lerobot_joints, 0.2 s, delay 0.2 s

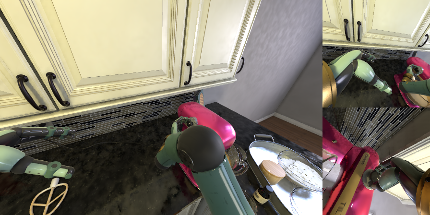R joints 147 -9 8 121 -113 -87 80, 415 -315 315, -3 -100 2, 97 -3 25, 22, tips 13 22 104, 18 57 105, 3 55 105. L joints 141 51 107 109 111 76 -75, 315 54 474, 10 -81 -58, -99 -16 5, 81, tips 13 10 103, 18 -89 104, 3 -89 105. Torso joints 782. Camera 136 -39 631, 77 -37 -52, -43 -90 0
{"right_j1.pos": 147.3, "right_j2.pos": -9.0, "right_j3.pos": 7.7, "right_j4.pos": 121.5, "right_j5.pos": -113.3, "right_j6.pos": -86.8, "right_j7.pos": 79.7, "right_grip.pos": 27, "right_thumb_x.pos": 12.8, "right_thumb_y.pos": 21.6, "right_thumb_z.pos": 103.7, "right_index_x.pos": 17.9, "right_index_y.pos": 57.1, "right_index_z.pos": 104.8, "right_middle_x.pos": 2.8, "right_middle_y.pos": 55.0, "right_middle_z.pos": 104.6, "left_j1.pos": 141.2, "left_j2.pos": 50.8, "left_j3.pos": 107.4, "left_j4.pos": 108.6, "left_j5.pos": 110.9, "left_j6.pos": 76.4, "left_j7.pos": -74.7, "left_grip.pos": 100, "left_thumb_x.pos": 12.7, "left_thumb_y.pos": 10.3, "left_thumb_z.pos": 103.3, "left_index_x.pos": 17.8, "left_index_y.pos": -89.0, "left_index_z.pos": 104.3, "left_middle_x.pos": 3.4, "left_middle_y.pos": -89.5, "left_middle_z.pos": 105.3, "t1.pos": 781.6}

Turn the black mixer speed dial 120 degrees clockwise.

{"right_j1.pos": 147.6, "right_j2.pos": -11.1, "right_j3.pos": 10.7, "right_j4.pos": 120.4, "right_j5.pos": -109.6, "right_j6.pos": -87.8, "right_j7.pos": 78.3, "right_grip.pos": 46, "right_thumb_x.pos": 13.3, "right_thumb_y.pos": 11.6, "right_thumb_z.pos": 103.8, "right_index_x.pos": 17.9, "right_index_y.pos": 66.2, "right_index_z.pos": 105.0, "right_middle_x.pos": 3.3, "right_middle_y.pos": 65.2, "right_middle_z.pos": 104.8, "left_j1.pos": 141.3, "left_j2.pos": 51.1, "left_j3.pos": 107.6, "left_j4.pos": 108.8, "left_j5.pos": 111.1, "left_j6.pos": 76.5, "left_j7.pos": -74.7, "left_grip.pos": 100, "left_thumb_x.pos": 12.7, "left_thumb_y.pos": 10.3, "left_thumb_z.pos": 103.3, "left_index_x.pos": 17.8, "left_index_y.pos": -89.0, "left_index_z.pos": 104.3, "left_middle_x.pos": 3.4, "left_middle_y.pos": -89.5, "left_middle_z.pos": 105.3, "t1.pos": 781.6}
